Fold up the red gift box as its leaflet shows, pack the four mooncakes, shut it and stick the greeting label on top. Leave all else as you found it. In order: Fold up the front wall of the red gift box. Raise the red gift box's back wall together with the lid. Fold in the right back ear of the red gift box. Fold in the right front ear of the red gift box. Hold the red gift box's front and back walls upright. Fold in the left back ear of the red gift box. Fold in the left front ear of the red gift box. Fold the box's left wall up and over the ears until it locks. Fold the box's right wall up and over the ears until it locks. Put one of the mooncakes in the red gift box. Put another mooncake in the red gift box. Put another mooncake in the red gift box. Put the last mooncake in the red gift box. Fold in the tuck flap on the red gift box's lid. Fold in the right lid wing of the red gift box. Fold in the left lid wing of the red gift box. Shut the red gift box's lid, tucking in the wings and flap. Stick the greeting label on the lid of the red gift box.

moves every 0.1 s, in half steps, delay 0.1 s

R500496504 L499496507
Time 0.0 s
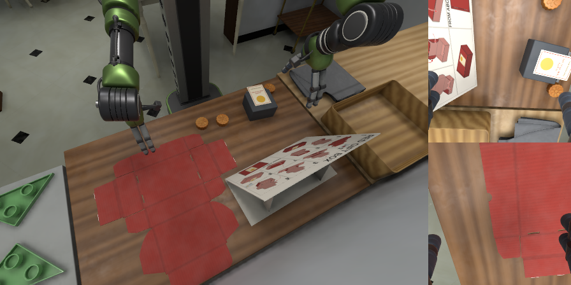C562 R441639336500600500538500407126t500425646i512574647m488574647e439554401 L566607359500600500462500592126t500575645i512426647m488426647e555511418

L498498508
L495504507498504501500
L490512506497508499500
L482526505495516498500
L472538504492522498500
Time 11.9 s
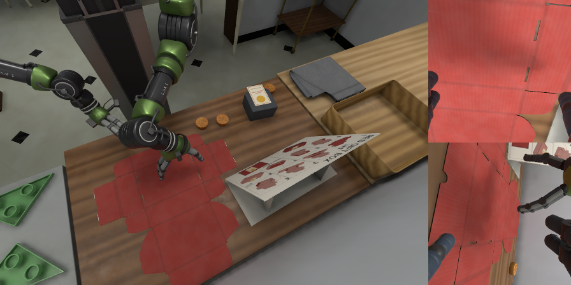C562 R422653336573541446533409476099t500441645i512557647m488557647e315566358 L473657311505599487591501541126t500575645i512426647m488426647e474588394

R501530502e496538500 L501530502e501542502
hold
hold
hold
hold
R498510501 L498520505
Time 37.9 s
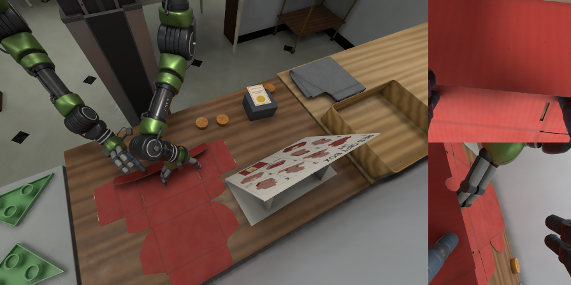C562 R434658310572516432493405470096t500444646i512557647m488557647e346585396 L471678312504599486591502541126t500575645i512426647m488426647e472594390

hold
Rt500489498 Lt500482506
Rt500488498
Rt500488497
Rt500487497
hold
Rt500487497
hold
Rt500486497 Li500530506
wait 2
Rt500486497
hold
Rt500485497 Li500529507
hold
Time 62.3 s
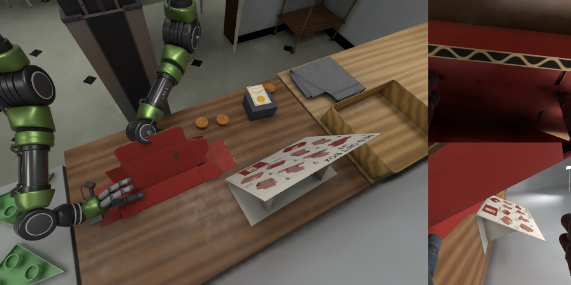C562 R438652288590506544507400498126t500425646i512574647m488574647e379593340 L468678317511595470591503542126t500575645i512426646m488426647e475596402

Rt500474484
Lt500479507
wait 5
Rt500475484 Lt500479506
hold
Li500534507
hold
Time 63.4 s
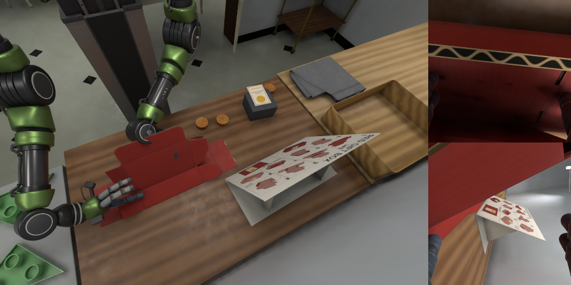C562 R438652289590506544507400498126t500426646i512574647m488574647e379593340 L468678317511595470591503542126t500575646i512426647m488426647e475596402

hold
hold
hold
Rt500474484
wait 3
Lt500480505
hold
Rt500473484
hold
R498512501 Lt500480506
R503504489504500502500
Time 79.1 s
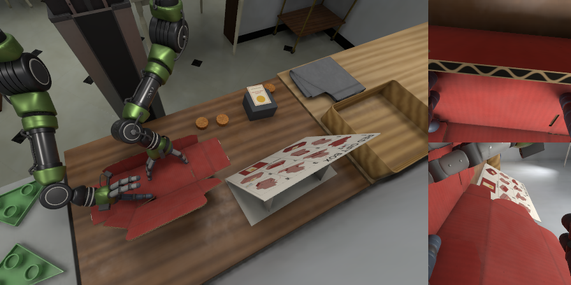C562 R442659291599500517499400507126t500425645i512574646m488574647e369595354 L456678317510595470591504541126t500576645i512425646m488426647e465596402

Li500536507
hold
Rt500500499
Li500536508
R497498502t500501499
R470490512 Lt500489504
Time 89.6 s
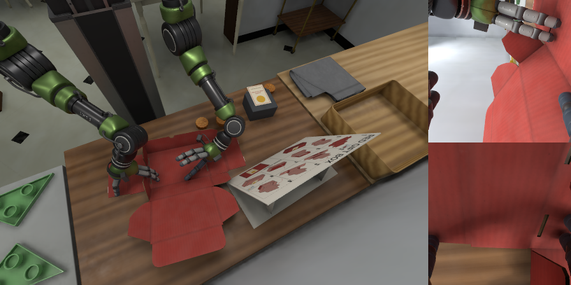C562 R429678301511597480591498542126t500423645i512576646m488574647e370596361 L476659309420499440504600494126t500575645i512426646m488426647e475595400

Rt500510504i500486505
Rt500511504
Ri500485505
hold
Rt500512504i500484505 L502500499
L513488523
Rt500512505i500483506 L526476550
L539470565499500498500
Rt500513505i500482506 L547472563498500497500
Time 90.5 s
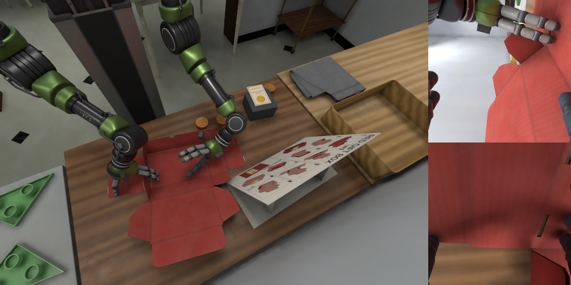C562 R429678301511597480591498542126t500423645i512576646m488574647e370596361 L478657313420500440504600494126t500575645i512426646m488426647e473595402

Ri500482506 L552478547494500494500
Ri500481506 L554488534492500493500
Rt500514505 L553494532491502492500
Ri500480506 L550502543493504492500
L544506569497510495500
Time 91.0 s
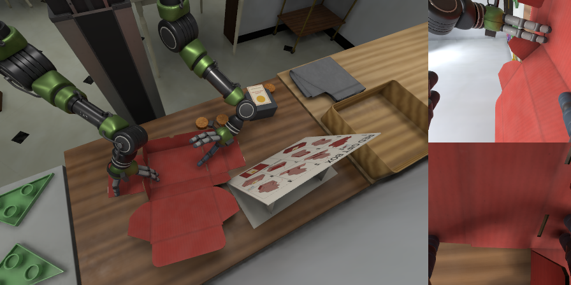C562 R429678301511597480591498542126t500423645i512576646m488574647e370596361 L488653322420501440509599490126t500575645i512426646m488426647e471596405

Ri500479506 L538512596500514496500
Rt500515505 L530512614502518499500
Ri500478507 L524514624503520498500
L512510627502524499500
Rt500516506i500477507 L498508626502528499500
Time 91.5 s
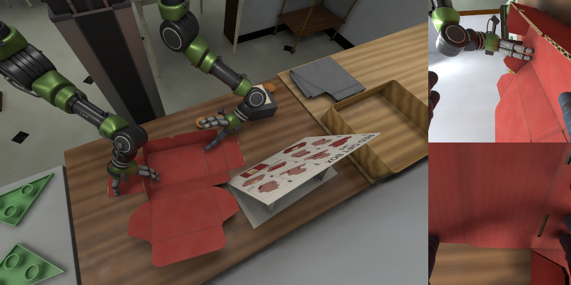C562 R429678301511597480591498542126t500423645i512576646m488574647e370596361 L495655343415503447510599489126t500575645i512426646m488426647e472596406

L471506604499528498500
Ri500476507 L447506573499524498500
Rt500517506 L440508525500518500500
Ri500475507 L447510479
L470504439
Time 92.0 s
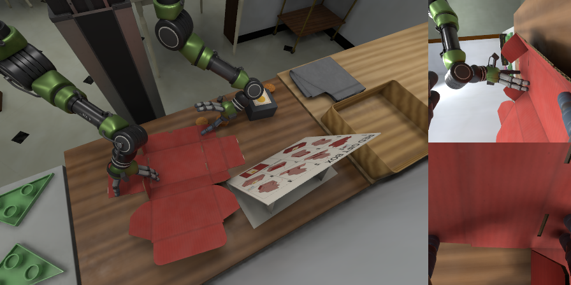C562 R429678301511597480590498543126t500424645i512576646m488574647e369596361 L489656359408504460510599486126t500574646i512426646m488426647e468596409

Ri500474507 L488494415501502502500
L490486405499500503500t500502500
Rt500517505i500473507 L475484404498500505500t500501500
Rt500518506 L452492415
L430500429498500505500t500499500
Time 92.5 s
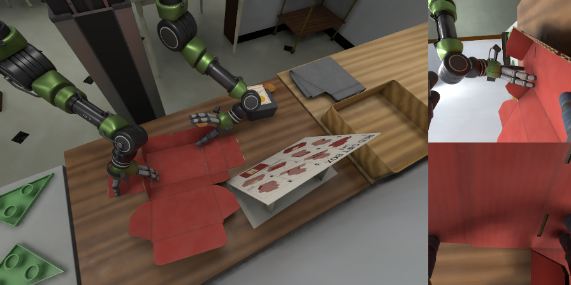C562 R429678301511597480590498543126t500424645i512576646m488574647e369596361 L484655343407502463507599486126t500576646i512426646m488426647e470596407

Rt500518506i500472508 L415514456
L410522480
Rt500519506i500471508 L416526502
Ri500471507 L429526517
Ri500470507 L453518518
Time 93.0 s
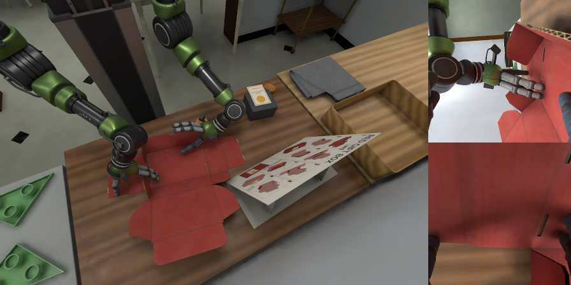C562 R429678301511597480590498543126t500424645i512576646m488574647e369596361 L469658337407500463506599485126t500575646i512426646m488426647e466596410

L473512513
Rt500519506i500469507
hold
Ri500468507
Rt500520506
hold
Ri500467508
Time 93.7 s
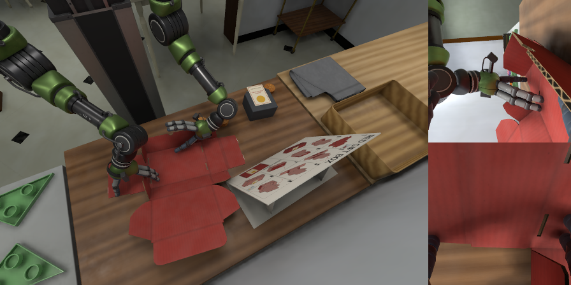C562 R429678301511597480591498542126t500424645i512576646m488574647e369596361 L464659340407500462506599485126t500575646i512426646m488426647e463596413

hold
Ri500466508
Rt500521507
Ri500465508
L502502495
Ri500464508 L500502491
L500504491
hold
Rt500522507i500463508
hold
L500500496
Ri500462508
L502500496t500498500i500503500m500503500
R496530500 L524492486t500489500i500511500m500511500
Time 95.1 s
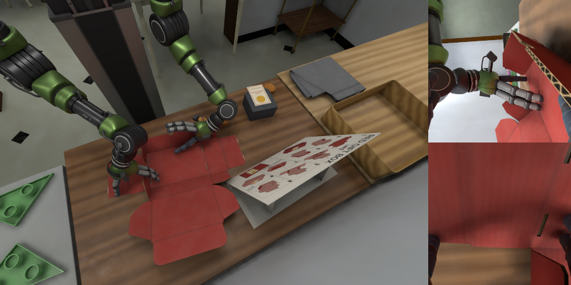C562 R430678301511597480591498542126t500424645i512576646m488574647e369596361 L464660339407500462506599485126t500575646i512426646m488426647e463596413

Rt500523507i500461508 L552482475t500488500i500512500m500512500
Ri500461507 L574474472t500489500i500511500m500511500
L580474482t500498500i500501500m500501500
Ri500460507 L572480498502500499500t500489501i500509501m500509501
L561486511t500498500i500501500m500500499
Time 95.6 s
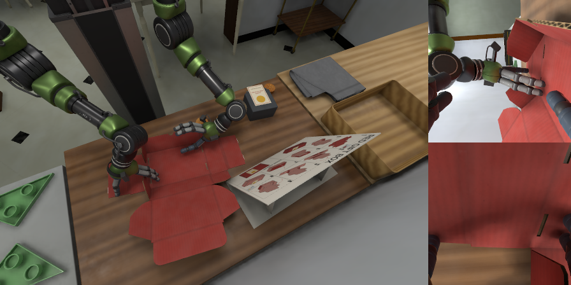C562 R430678301511597480591498542126t500424645i512576646m488574647e369596361 L473656336407500462506599485105t500562646i512440647m488440647e468596408

Rt500524507i500460507 L556492519502500496500t500489501i500509501m500509501
L555498520504500495500t500502499i500499499m500499499
Rt500524506i500459507 L572502510513500490500t500494500i500505500m500506500
L594506495523498484500t500505499i500497499m500497499
L614510486531498478500
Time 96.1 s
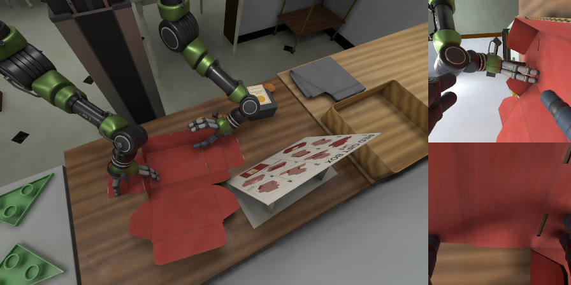C562 R430678301511597480591498542126t500424645i512575646m488574647e369596361 L485655339408503462508599488092t500555646i512445647m488445647e473596405

Rt500524507i500458507 L621514482535498476500
L615520488531498473500
L604528496527498471500
Ri500458507 L590536509522498469500
L579540517517500470500
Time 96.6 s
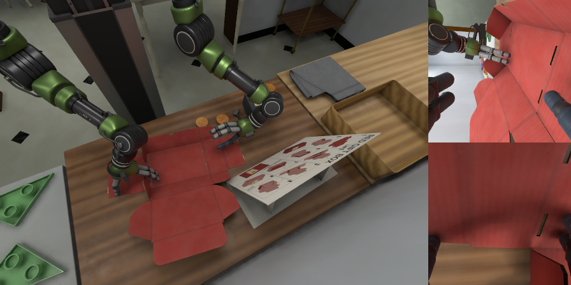C562 R430678301511597480591498542126t500425645i512575646m488574647e369596361 L507658337410524463523597507099t500559646i512443647m488443646e486593398

Ri500457507 L557534516511500475500
hold
hold
hold
Ri500456507
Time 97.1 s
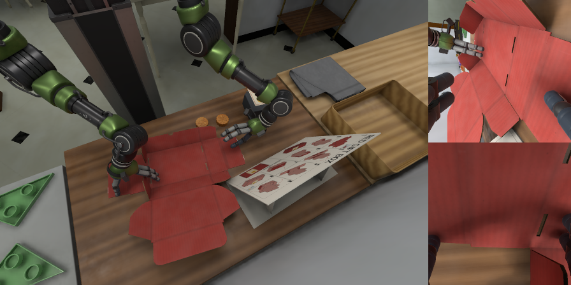C562 R430678301511597480591498542126t500425645i512575646m488574647e369596361 L518664340415540465537592515099t500559646i512443647m488443646e490592396

Rt500525508
hold
hold
L498476497501500497500t500507500i500493500m500493500
Rt500525507i500455507 L495456496502500495500t500515500i500484500m500485500
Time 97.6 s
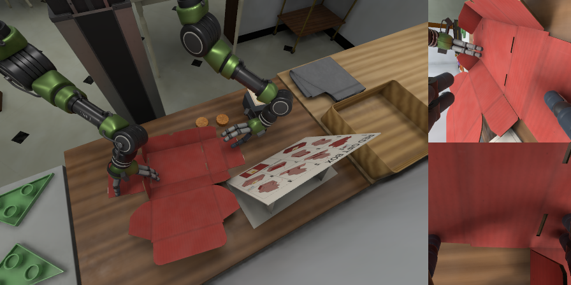C562 R430678301511597480591498542126t500425646i512575646m488574647e369596361 L518664340415540465537592515100t500559646i512442647m488442646e490592396

L486454492505500484500t500511501i500489501m500489501
L475468489505500472500t500509500i500491500m500491500
L466488485506500462500t500504499
L461500483505500456500
L458506482506500453500
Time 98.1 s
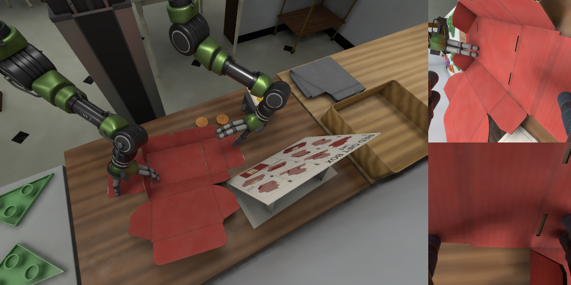C562 R430678301511597480591498542126t500425646i512575646m488574647e369596361 L515658339423554466551584517126t500575646i512426647m488426647e481595400

Rt500525506 L457508481506500450500
L457510481506498450500
L459510480506498450500
L460512481506498450500
L460512481506500450500
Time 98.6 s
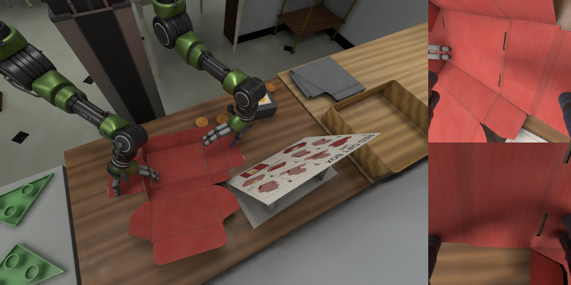C562 R430678301511597480591498542126t500425645i512575646m488574647e369596361 L507660336445578469576562521126t500575645i512426647m488426647e466596410

L458512482506500450500
R496530500i500454507 L457512481506500450500
R496522500t500524507 L457512481506500450500
R496514500t500523507 L457512481506500450500
R493512499 L457514481506500453500
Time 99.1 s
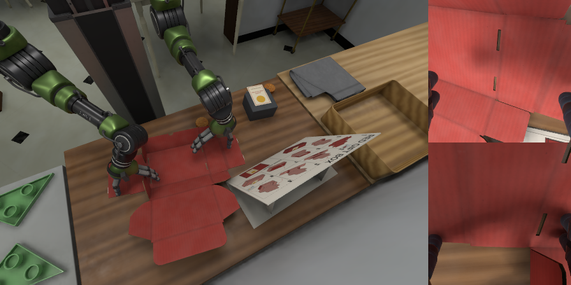C562 R430678301511597480591498542126t500428646i512572648m488574647e369596361 L500663333475593474592532524126t500575645i512426647m488426647e462595420

Rt500519505i500460505 L458518482506500453500
Rt500515504i500465503 L459528484503500461500
R494520501t500512503i500469503 L460538486503500469500
Rt500509503i500472503 L465552487
Rt500507502i500475503 L469564490501500490500
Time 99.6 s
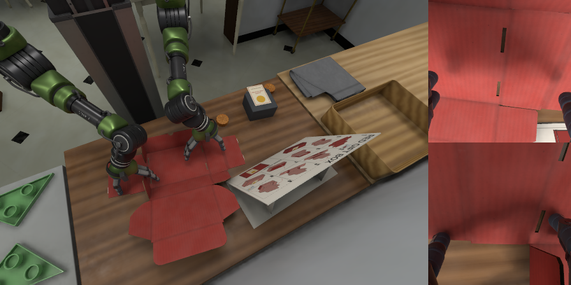C562 R430677301512597480591497542117t500434649i512562650m488574647e369596361 L492668330501597477597505525126t500575645i512426647m488426647e466595423

Rt500505501i500477502 L480566493
Rt500504501i500480503 L488560495
Rt500502500i500483502 L495542498
Rt500501500i500485503
Rt500499499i500488502
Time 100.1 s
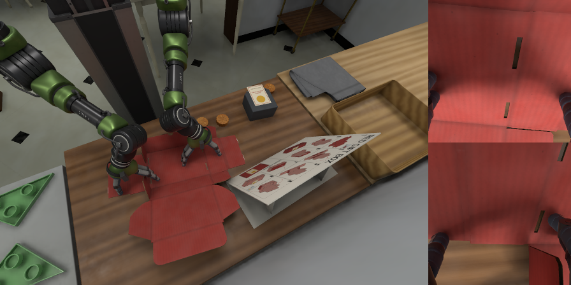C562 R430677301512597481591497542118t500433648i512562650m488574647e369596361 L489678329504597477597502525126t500576645i512425646m488426647e467595419

Rt500498499i500490502 Lt500499501i500502500
Rt500496499i500493502
Rt500495499i500495502
Rt500494498i500498501 Lt500498501i500502501
R494516501t500495498i500499501
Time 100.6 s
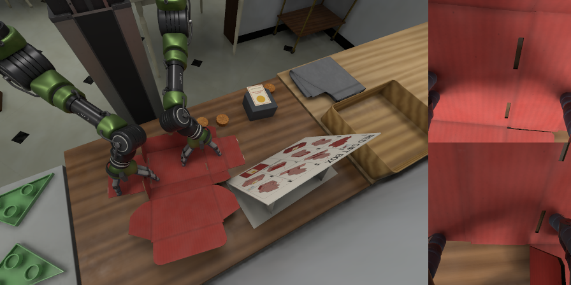C562 R430677301513597481591496542122t500430647i512563650m488574647e369596361 L489678329504597477597502525126t500577645i512425646m488426647e467595419

R496514500t500495498i500501500 Lt500497501
R492512493498498505500t500496498i500503499 L492512498502498499500
R486512483498494505500t500496499i500504499 L483512491502494499500i500502502
R478512469497490506500t500497499i500505499 L471512485500490500500t500496502i500503502
R474510457498488505500i500505499 L460512479499488498500
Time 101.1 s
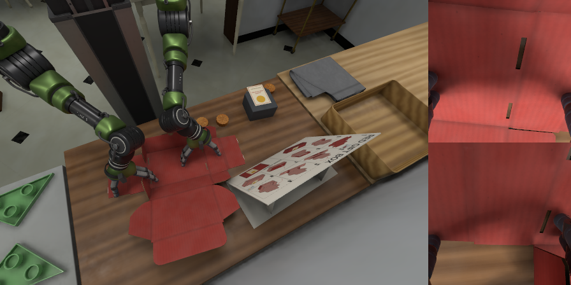C562 R428678300513597481590496543126t500424645i512569648m488574647e368596362 L488678329503597477597503526126t500578644i512425646m488426647e467595418

R468508447498488504500i500502499 L451512475501486497500t500493503
R465508442499486503500 L446512473501486497500t500492504
R463506438498486501500i500499500 L442512471502484499500t500492504
R463504438498486501500t500501500 L443512472502484499500t500491504
R466504444498488501500 L447514475502484499500
